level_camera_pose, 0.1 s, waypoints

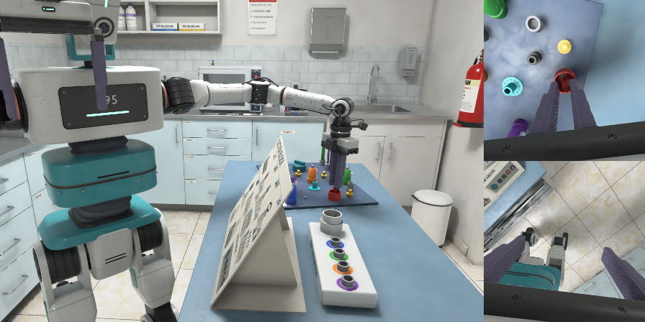R -310 90 593, 0 100 0, -79 0 -62, 128. L 324 423 1112, 0 100 0, 44 0 -90, 19. Base. Camera 495, 0 30 95, 100 -1 0
R423522398500600500421500438128 L581606528500600500544500410019 B500500500

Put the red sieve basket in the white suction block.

R422522398 L581606528501600500544500410000
